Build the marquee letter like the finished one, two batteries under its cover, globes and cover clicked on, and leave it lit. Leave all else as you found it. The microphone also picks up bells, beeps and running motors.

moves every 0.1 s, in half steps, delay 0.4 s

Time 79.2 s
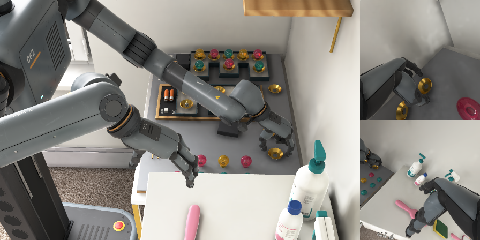C545 R488676386499600499599501486096t517487622i529606623m506607625r482607621e392622336 L567762469504600499402504521034t517489624i527419625m506456575r487460566e463701516

hold
L499500502t501497500i500503500
L499498502t500495500i499505500
Lt500495500
L500498500t500496500i500505500
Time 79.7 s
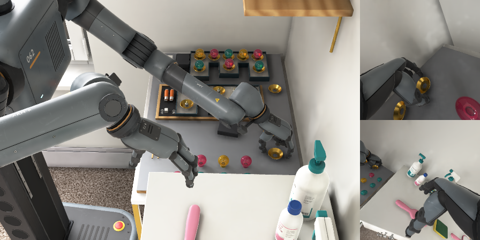C545 R488676386499600499599501486096t517487622i529606623m506607625r482607621e392622336 L568763469504600499402505521035t516489624i527419625m506456575r487460566e463702515

Lt500496500i499505500
hold
Lt501500500i500501500
Lt501500500m500500499r500500499
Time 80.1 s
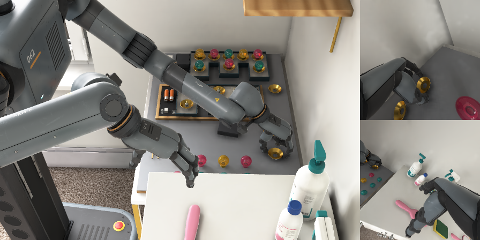C545 R488676386499600499599501486096t517487622i529606623m506607625r482607621e392622336 L568763469504600499402504521028t517485624i526423625m506456575r487460566e463702516

hold
Lt500499500
L500498500t500498500i500503500m500500499
L500494500
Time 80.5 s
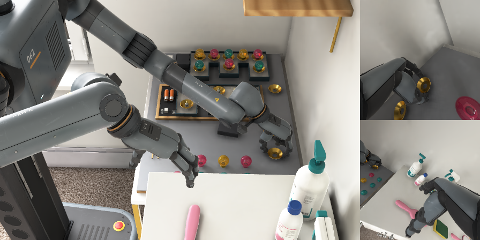C545 R488676386499600499599501486096t517487622i529606623m506607625r482607621e392622336 L568763469504600499402505521027t516484624i526425625m506456575r487460566e463702516

L500492500
L500492500i500502499
L500488500
L499480502
L498472504e503496517
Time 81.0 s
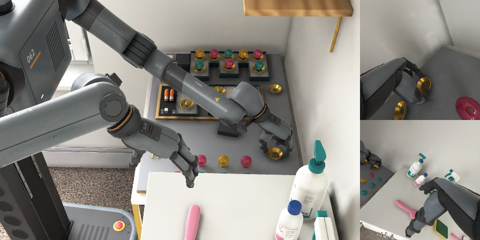C545 R488676386499600499599501486096t517487622i529606623m506607625r482607621e392622336 L568762469505600499402505521027t517485624i526426626m506456573r487460565e463702516

L497464510
L489458530500504500500
L481460555501508503500
L475476581501512503500
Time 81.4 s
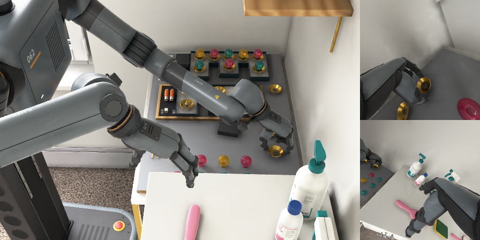C545 R488676386499600499599501486096t517487622i529606623m506607625r482607621e392622336 L568759469505600499402505521027t517485624i526426625m506456573r487460565e463702517

L470490597499514502500
L466500604501514503500
L467500602501516503500
L468500600501516503500
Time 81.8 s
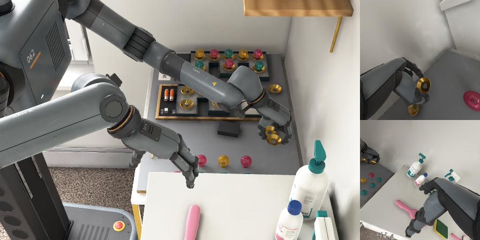C545 R488676386499600500599501486096t517487622i529606623m506607625r482607621e392622336 L565751476504600499403504524027t517485624i526426625m506456573r487460565e461702526

L467500602501514503500
L468500605501514503500
L469500603499514502500
L470500597499514502500
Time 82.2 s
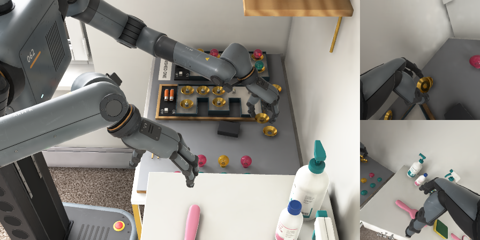C545 R488676386499600500599501486096t517487622i529606623m506607625r482607621e392622336 L559750494503600500406503533027t517485624i526426625m506456573r487460565e453702543

L471502590500512504500
L475502577501510503500
L480504564501508503500
L487508545
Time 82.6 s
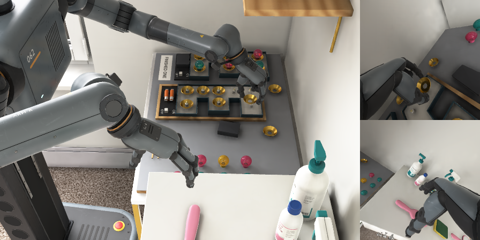C545 R488676386499600500599501486096t517487622i529606623m506607625r482607621e392622336 L551750519502600500410502545027t517485624i526426625m506456573r487460565e444697558

L489512530500502500500
L495508515500502500500
hold
hold
